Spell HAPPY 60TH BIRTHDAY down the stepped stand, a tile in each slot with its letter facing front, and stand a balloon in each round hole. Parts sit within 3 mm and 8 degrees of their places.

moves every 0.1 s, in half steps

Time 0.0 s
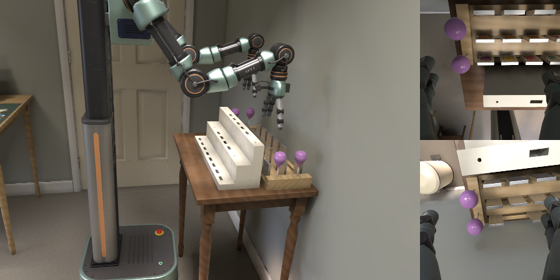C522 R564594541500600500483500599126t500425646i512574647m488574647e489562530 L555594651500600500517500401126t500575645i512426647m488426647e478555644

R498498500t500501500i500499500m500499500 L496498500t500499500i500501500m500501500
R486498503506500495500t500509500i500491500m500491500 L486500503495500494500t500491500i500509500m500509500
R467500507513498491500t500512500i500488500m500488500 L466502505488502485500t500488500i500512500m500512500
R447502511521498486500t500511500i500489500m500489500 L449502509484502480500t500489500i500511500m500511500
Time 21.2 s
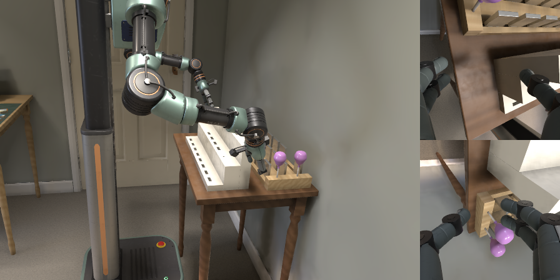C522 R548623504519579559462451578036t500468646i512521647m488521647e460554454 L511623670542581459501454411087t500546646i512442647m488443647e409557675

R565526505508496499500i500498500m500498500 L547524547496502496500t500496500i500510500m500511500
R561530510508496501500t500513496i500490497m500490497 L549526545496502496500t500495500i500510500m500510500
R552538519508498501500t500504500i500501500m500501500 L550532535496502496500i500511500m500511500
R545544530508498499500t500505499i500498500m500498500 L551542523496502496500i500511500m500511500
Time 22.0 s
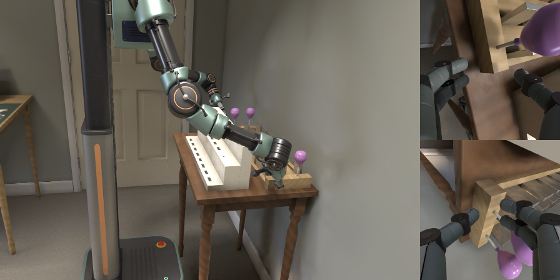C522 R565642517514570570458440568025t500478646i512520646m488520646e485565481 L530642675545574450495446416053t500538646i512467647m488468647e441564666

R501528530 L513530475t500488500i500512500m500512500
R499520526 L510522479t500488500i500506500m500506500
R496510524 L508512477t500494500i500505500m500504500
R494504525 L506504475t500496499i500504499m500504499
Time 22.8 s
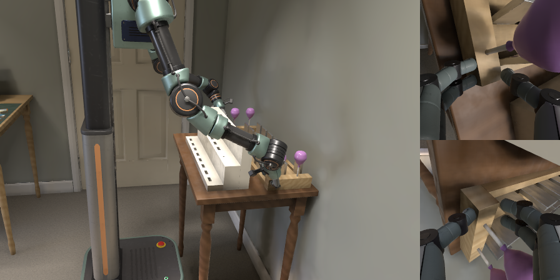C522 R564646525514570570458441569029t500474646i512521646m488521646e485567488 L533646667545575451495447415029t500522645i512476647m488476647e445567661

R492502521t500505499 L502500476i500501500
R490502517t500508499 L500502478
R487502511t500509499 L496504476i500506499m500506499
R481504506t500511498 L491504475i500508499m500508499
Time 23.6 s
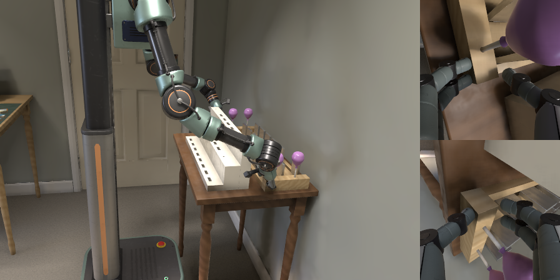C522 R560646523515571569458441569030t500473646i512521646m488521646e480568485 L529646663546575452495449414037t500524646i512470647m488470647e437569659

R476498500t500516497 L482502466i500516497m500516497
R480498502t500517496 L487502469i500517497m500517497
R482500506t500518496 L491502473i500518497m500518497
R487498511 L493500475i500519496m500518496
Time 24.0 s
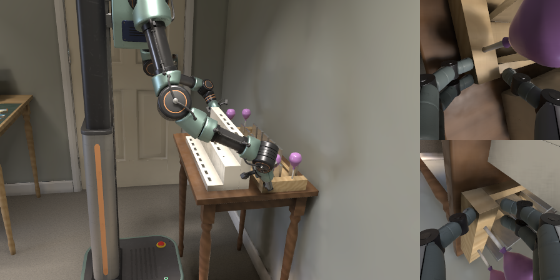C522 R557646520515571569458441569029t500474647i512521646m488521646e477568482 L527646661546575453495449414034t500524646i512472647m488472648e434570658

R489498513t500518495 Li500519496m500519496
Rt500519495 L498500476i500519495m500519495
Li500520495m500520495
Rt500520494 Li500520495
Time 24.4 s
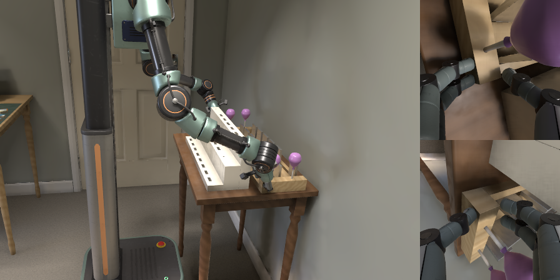C522 R557646519515571569458442570028t500475647i512521646m488521646e477568482 L526646661546575453495449414033t500524646i512474647m488474647e433570658

Rt500520494 Li500520495m500520494
Rt500521493 Li500521494m500520494
Li500521494m500521494
Rt500521493 Li500521494m500521494
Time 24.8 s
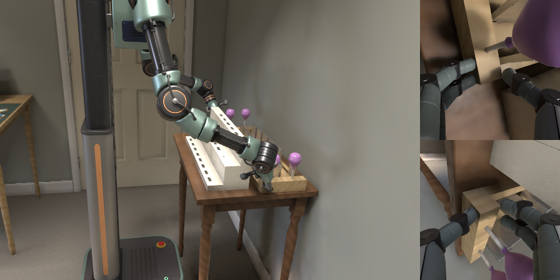C522 R557646519515571569458442570027t500476646i512521646m488521646e477568482 L526647661546575453496449414032t500524646i512475647m488475647e433570658

Rt500521493 Li500521494
Rt500522492 Li500522494m500521493
Lm500521493
Li500522493m500521493
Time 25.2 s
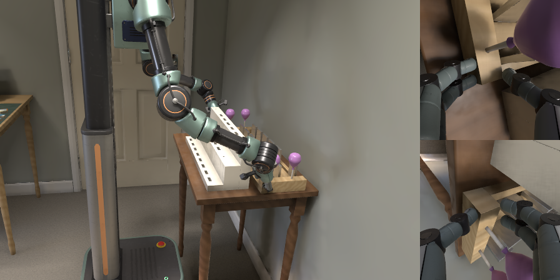C522 R557646519515571569458442570027t500477646i512521646m488521646e477568482 L526647661545575453496449414031t500524646i512476647m488476647e433570658

R495494513t500522492 L500496484m500521493
R498494502 L498496496
R501492492t500522492 L499492506m500520493
R504490483t500519493 L496490517m500516494
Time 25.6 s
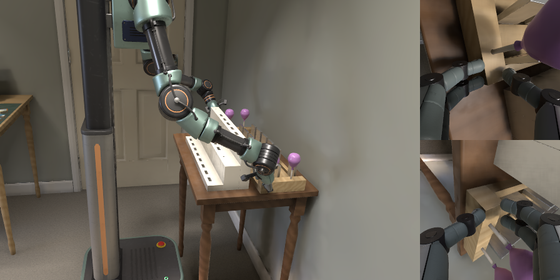C522 R557646517514570570458440568014t500489642i512521646m488521646e478568481 L525646663545574451495447415019t500524646i512488644m488488643e434569659

R506476477t500512495 L492476517i500511496m500510496
R505462469t500503499 L485458516i500503499m500502499
R504444459t500487505 L480434518i500488504m500487505
R499428454t500484506i500499500m500499500 L476414519t500498500i500488505m500488506
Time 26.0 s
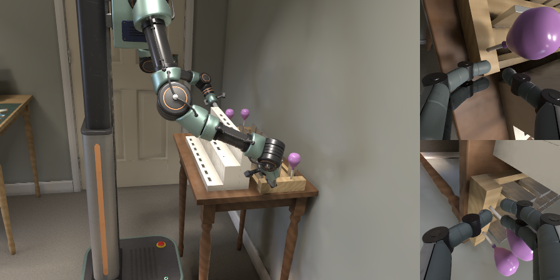C522 R559637510514570570458440568012t500491642i512521646m488521646e478565475 L522636667545574450495447416018t500524646i512490643m488489643e428567664

R492428461492502499500t500477505i500507500m500507500 L483400512500500504500
R488440477480506498500t500475502i500516500m500516500 L496398500503500508500t500495499i500499501m500500501
R483448488472510497500t500481501 L515400486505498510500t500497500i500497501m500498501
R481454496470510497500i500510500m500510500 L529414471503498510500
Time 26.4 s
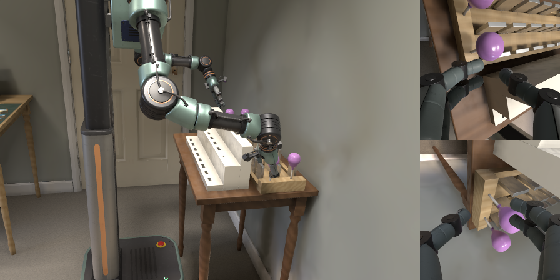C522 R556625505518578560461450577048t500467645i512532646m488532646e469560463 L522617667542577453498449414018t500520645i512485646m488484646e422561672

R478454498470510499500 L547434453503498510500
R476456500470510501500 L562462439503498510500
R472456503468510501500 L572482432505498512500m500499500
R472458503468510501500 L571502430505498512500
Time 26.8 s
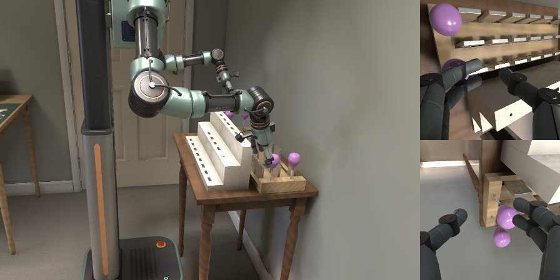C522 R551615504522591535468473591056t500463645i512536646m488536646e463557457 L537608653536582456504452413020t500520645i512482646m488482647e436567663

R470458505468510503500 L573512426503498512500
R472458505470510503500 L571514428503500512500
R474458505470510505500 L571514430505500510500
R474460505470508505500 L573514428505498510500
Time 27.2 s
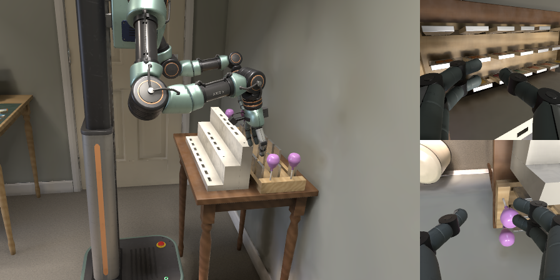C522 R545606505522597511475494597056t500463645i512536646m488536646e462560462 L553612637529586458509454411021t500520645i512482646m488482647e457569644

R482472504480506504500 L571514428505498512500
R492490501 L566512435505498510500
R496498500 L557510444503498508500
L540508460503498506500
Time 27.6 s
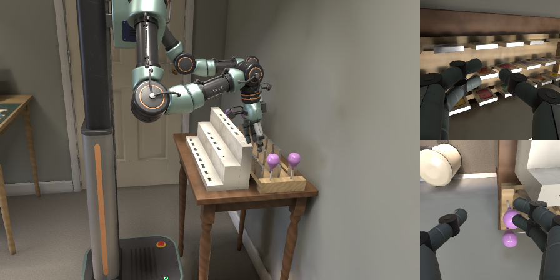C522 R544604504520598505477500597056t500463645i512536646m488536646e462564467 L567615624522589461513457411021t500520645i512482646m488482647e474562632

L529504469
L524502475
L515502486500498500500
hold
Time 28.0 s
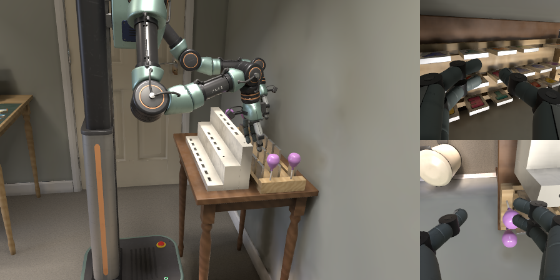C522 R544604505520598505477500597056t500463645i512536646m488536646e462564467 L571616619522590461515458410021t500520645i512482646m488482647e480558629

L500498500500500500500
hold
hold
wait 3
R500498500 L498498502
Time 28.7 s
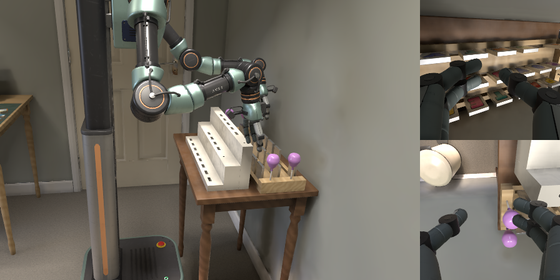C522 R544604505520598505477499597056t500463645i512536646m488536646e462564467 L572616619522590462514458410021t500520645i512482646m488482647e480558629

hold
hold
hold
R496494500 L498496500
R496484500e501490506 L496484500e502484502
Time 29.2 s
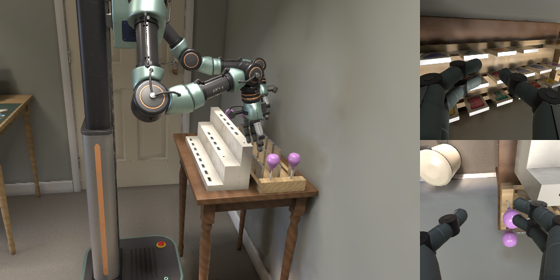C522 R544604505520598505477499597056t500463645i512536646m488536646e462564466 L572615620522590462514458410021t500520645i512482646m488482647e480558629

R498468500e501474508 L496468500e502468502
R498456500e503464506 L498456502e502456502
R496456500e503462506 L496456502e504456502
R496462500e501466506 L498462500e502458502
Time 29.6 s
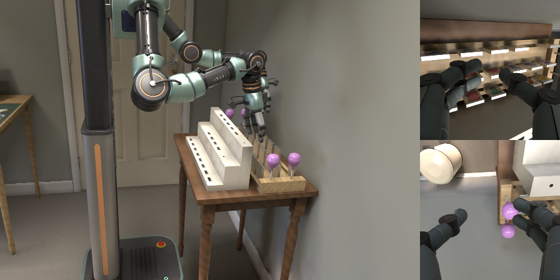C522 R544596505520598505477500597056t500463645i512536646m488536646e462556467 L572607620522590462514458410021t500520645i512482646m488482647e480550629

R498478500e499480508 L496478500e502474500
L498492500
hold
hold
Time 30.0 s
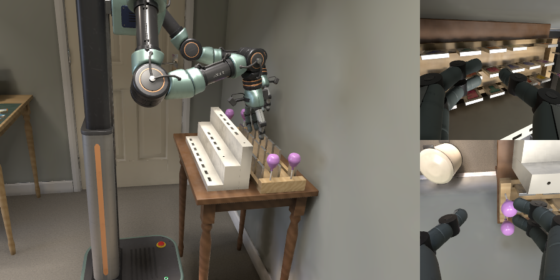C522 R544594504520598505477499597056t500463645i512536646m488536646e462553467 L572605620522590462514458410021t500520645i512482646m488482647e480547629

hold
L494496503502504498500
L485500516511530489500
L475502531520560480500
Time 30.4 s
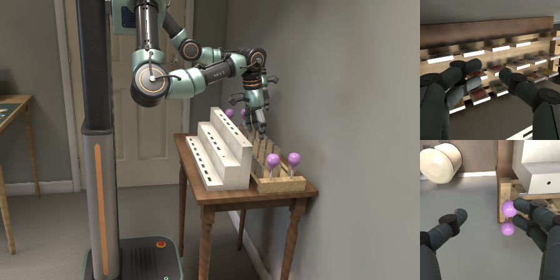C522 R544594504520598505477499597056t500463645i512536646m488536646e462553467 L570606622521591463498463407021t500520645i512482646m488482647e480547629

L470502539524578475500
L470504539523582473500
L468504541525588473500
L468504539526586477500
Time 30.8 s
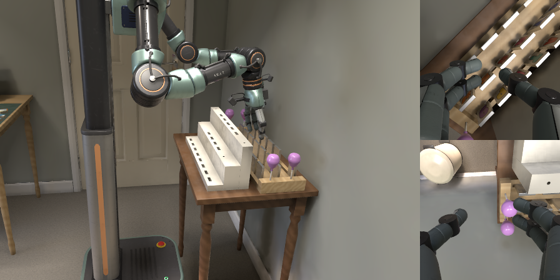C522 R544594505520598505477499597056t500463645i512536646m488536646e462553467 L564606630517593469437486423021t500520645i512482646m488482647e476550632

L466504540524588479500
L468504541522590480500
L468504541520590480500
L468504541520590482500
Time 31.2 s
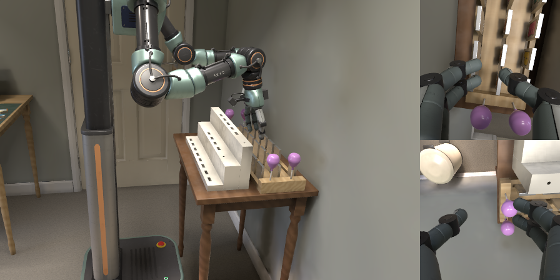C522 R544594504520598505477499597056t500463645i512536646m488536646e462553467 L558608638513596474405505470021t500520645i512482646m488482647e472552636

L468504539520592482500
L470504539518590484500
L466504542519592486500
L468504539517592488500
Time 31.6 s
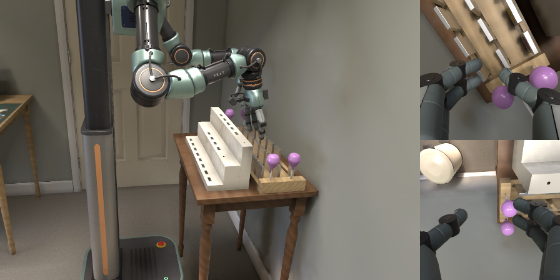C522 R544594505520598505477499597056t500463645i512536646m488536646e462553467 L550609648509598481413517546021t500520645i512482646m488482647e468554639

L468504539515592490500
L468504541515594490500
L468504541515594490500
L468504539513592493500
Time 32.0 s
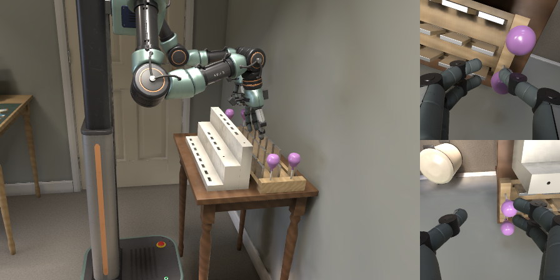C522 R544594505520598505477499597056t500463645i512536646m488536646e462553467 L544611657505599488464513592021t500520645i512482646m488482647e465555643

L466506540512594497500
L468504541512594497500
L470504539510594499500
L470504539508590501500
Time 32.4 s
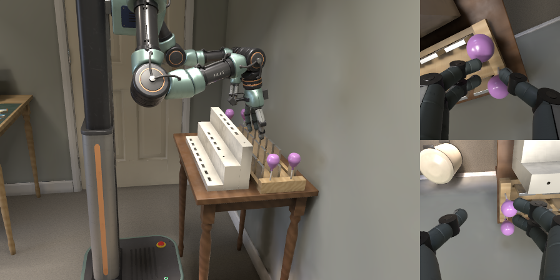C522 R544594505520598505477499597056t500463645i512536646m488536646e462553467 L537612666500600494533505594021t500520645i512482646m488482647e461556646

L470506537506572501500
L473504533504546500500
L482500520502524500500
hold
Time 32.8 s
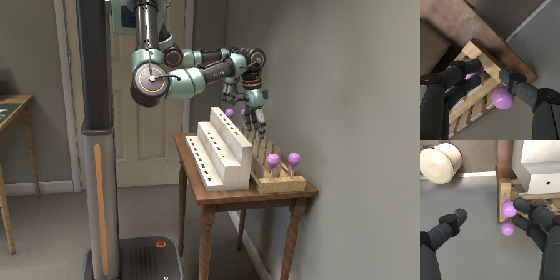C522 R544593505520598505477500597056t500463645i512536646m488536646e462553467 L533613672498600497559503580021t500520645i512482646m488482647e458556650

hold
hold
R498498500
hold
L498498498
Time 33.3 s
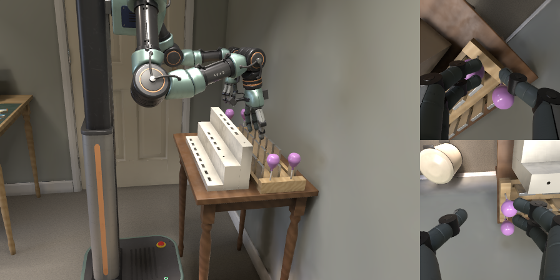C522 R544593505520598505477500597056t500463645i512536646m488536646e462553467 L533613672498600497559503581021t500520645i512482646m488482647e458556650

hold
hold
hold
B499500497
B498502489
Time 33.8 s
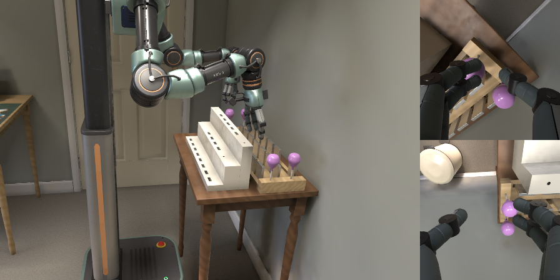C522 R543594504520598505478500597056t500463645i512536646m488536646e462553467 L534613671498600497560504580021t500520645i512482646m488482647e458556650

B496504477
B494506464
L496498500 B491508452
B490510444
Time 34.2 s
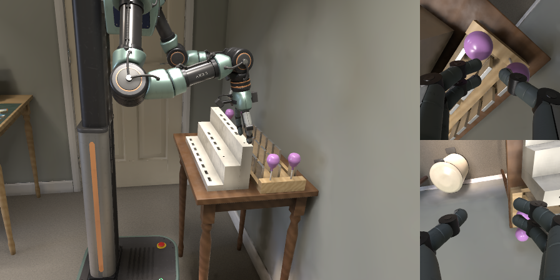C522 R532594492521598503490499599056t500463645i512536646m488536646e449553465 L542613659498600497569504573021t500520645i512482646m488482647e463556648

B488512436
B488513430
R498498502498500500500 B487514427
B487515423
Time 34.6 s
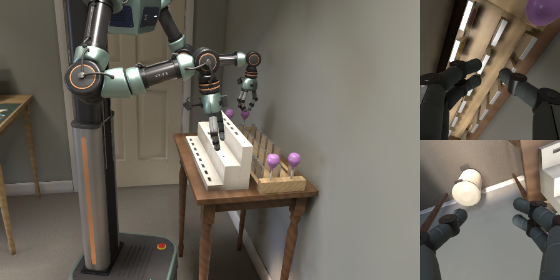C522 R507594476520598498511500599056t500463645i512536646m488536646e422553467 L553613636497600498583504556021t500520645i512482646m488482647e474556642

B486514423
B487513426
B488513429
B489512435
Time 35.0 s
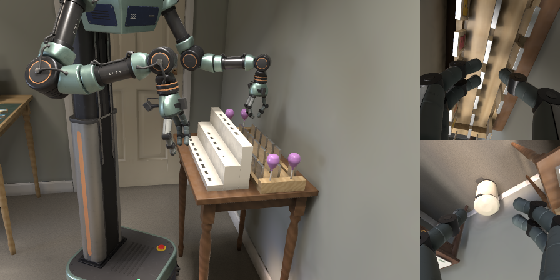C522 R479593464520598493533500595056t500463645i512536646m488536646e394553475 L559613611497600499593503537021t500520645i512482646m488482647e484556634

B490510444
B492508454
B494506466
B496504477
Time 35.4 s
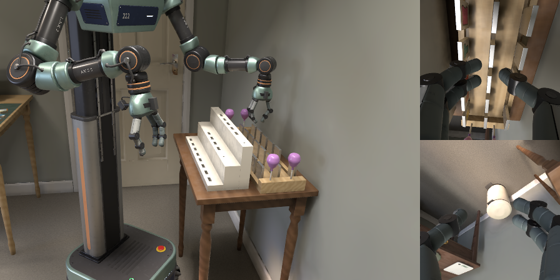C522 R463593461519598491544500590056t500463645i512536646m488536646e377553484 L561613596497600499597504525021t500520645i512482646m488482647e489556628

B498502489
hold
hold
L500522500 B500500500
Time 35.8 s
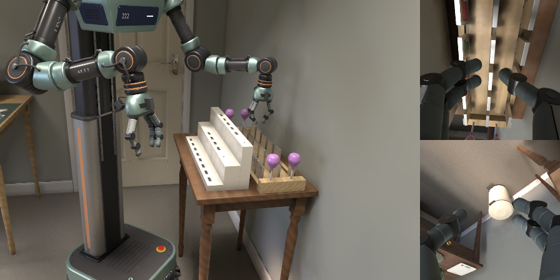C522 R461594461518598490545500589056t500463645i512536646m488536646e375553485 L561613595497600499597503523021t500520645i512482646m488482647e489556627

L500546502
L500570502
L502584500
L500576500500498498500
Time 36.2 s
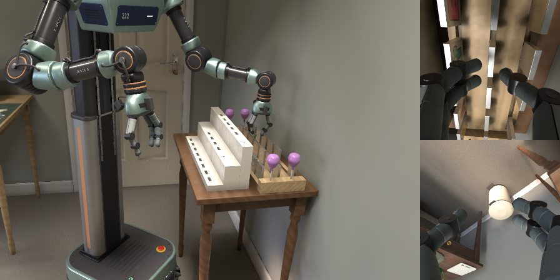C522 R461593461518598490545500589056t500463645i512536646m488536646e375553485 L561628595496600499597504523021t500520645i512482646m488482647e491556624

L500558500t500496500i500504500m500505500
L500544500t500495500m500506500
L500530500t500495500i500505500
L498514502500500500500t500495500i500505500m500506500
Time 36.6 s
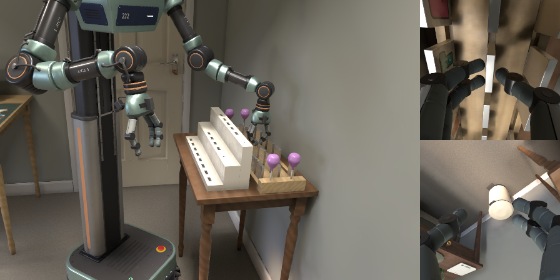C522 R461594461518598490545500589056t500463645i512536646m488536646e375553485 L562639594497600499597504524011t500515645i512486646m488487647e493554621

Lt500495500i500505500m500506500
Lt500495500i500505500m500506500
Lt500499500i500501500m500502499
Lt500495497i500503498m500505497
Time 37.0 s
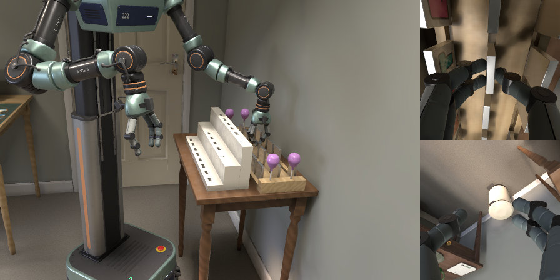C522 R461593461518598490545500589056t500463645i512536646m488536646e375553485 L562639594497600499597504524007t500513646i512489647m488489648e493554621

Lt500491495i500506497m500508496
Lt500488494i500508496m500509496
L498494500t500489495i500507497
L498476500
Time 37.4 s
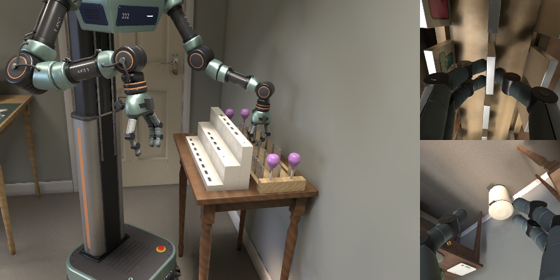C522 R461594461518598490545500589056t500463645i512536646m488536646e375553485 L562638594496600499597504524005t500512645i512489646m488490647e493554621

L498452502500494500500
L498424502500468500500
L494404505500440500500
L485394508500424500500
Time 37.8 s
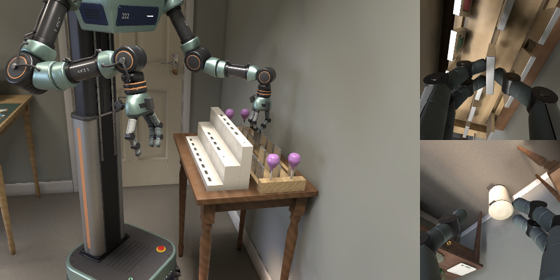C522 R461594461518598490545500589056t500463645i512536646m488536646e375553485 L561621595498600498585503552005t500512645i512489646m488490647e489556626

L471398513500418500500
L450408523500416502500
L431422533498416502500
L418430541498414502500
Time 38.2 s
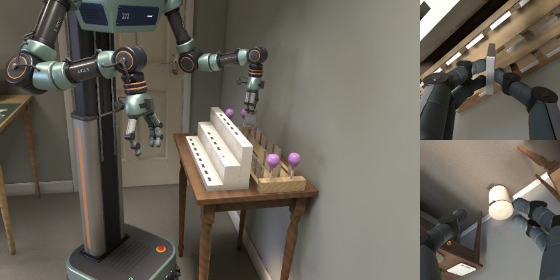C522 R461594461518598490545500589056t500463645i512536646m488536646e375553485 L552604599499600497545503589005t500512645i512489646m488490647e482559636

L414440541500416502500
L407450538500416502500
L401462534500416502500
L395478531500416502500
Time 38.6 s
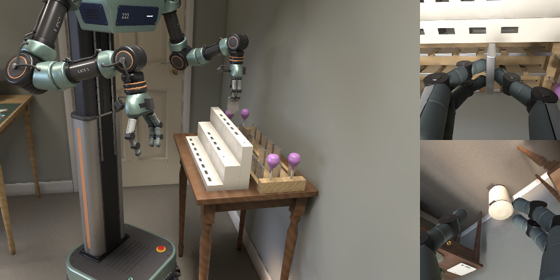C522 R461593461518598490545500589056t500463645i512536646m488536646e375553485 L529592608502600497477503597005t500512645i512489646m488490647e470559653

L392494527498416502500
L392510527498416502500
L395524531500416502500
L401538534500416502500
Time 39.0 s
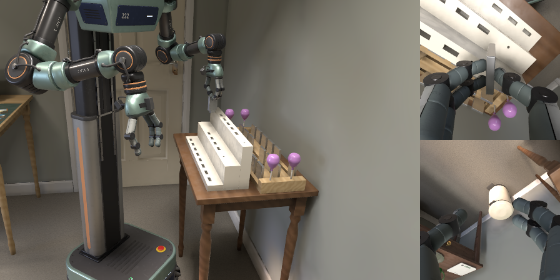C522 R461593461518598490545500589056t500463645i512536646m488536646e375553485 L507595614503600498424504565005t500512645i512489646m488490647e452555667

L407550538498416500500
L414558541500416500500
L424564540500418502500
L439580536500416502500
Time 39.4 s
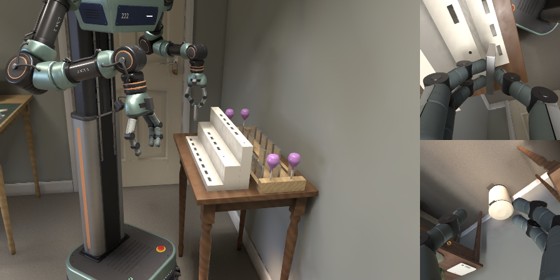C522 R461593461518598490545500589056t500463645i512536646m488536646e375554485 L491607621503600500401503516005t500512645i512489646m488490647e431547675

L461590530500424500500
L480586524500450498500
L494576517500480500500
L501556510500496500500
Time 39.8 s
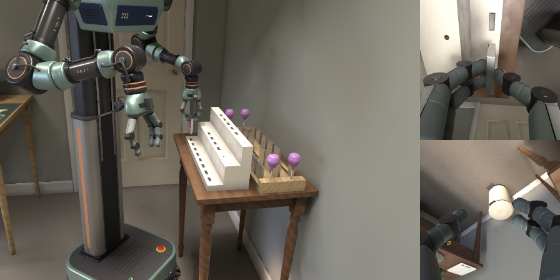C522 R461593461518598490545500589056t500463645i512536646m488536646e375554485 L486627627503600501403503478005t500512645i512489646m488490647e422546671

L501536506
L500518504
hold
hold
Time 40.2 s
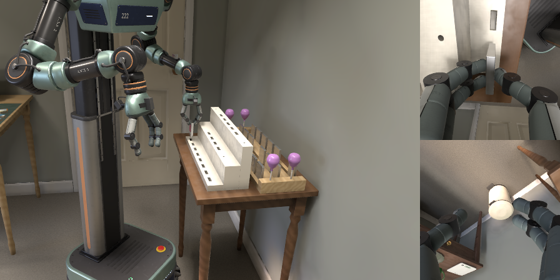C522 R461593461518598490545500589056t500463645i512536646m488536646e375554485 L486630627503600501403503478005t500512645i512489646m488490647e422547670

L498498500
L498500500
L498508500500502498500
L498516500500504496500
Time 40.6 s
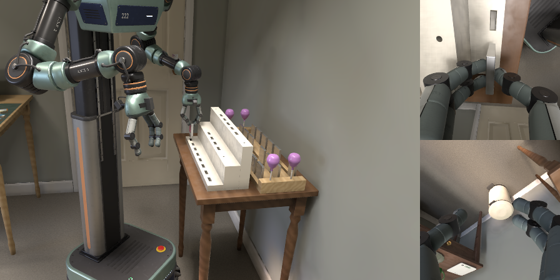C522 R461593461518598490545500589056t500463645i512536646m488536646e375554485 L486632627504600501402504479005t500512645i512489646m488490647e421547669

L498516500
L500510500
L500508502
L500510502
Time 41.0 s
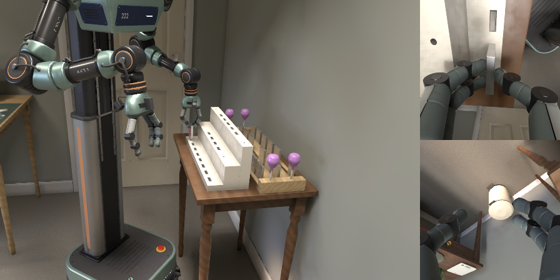C522 R461593461518598490545500589056t500463645i512536646m488536646e375554485 L486635627505600501402505480005t500512645i512489646m488490647e421548667

L500510502
L500510500
hold
L498500500
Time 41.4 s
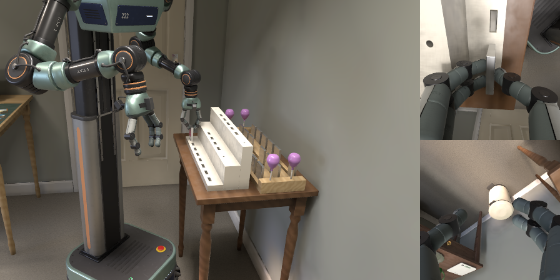C522 R461593461518598490545500589056t500463645i512536646m488536646e375554485 L486636627505600501402505480005t500512645i512489646m488490647e421549666

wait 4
L500500502
hold
hold
hold
L500506502t500495498i500504499m500505498
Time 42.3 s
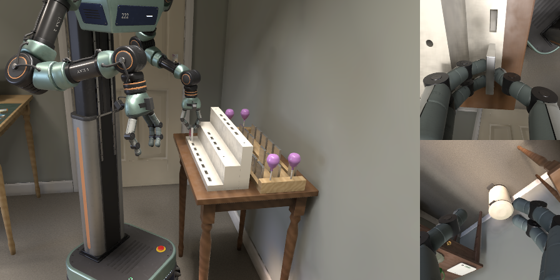C522 R461593461518598490545500589056t500463645i512536646m488536646e375554485 L486637627505600501402505480005t500512645i512489646m488490647e421549667

L500510502t500499500i500501500m500501500
L498508500t500502500i500499500m500498500
Lt500503500i500497500m500497500
L498500500t500504500i500496500m500496500
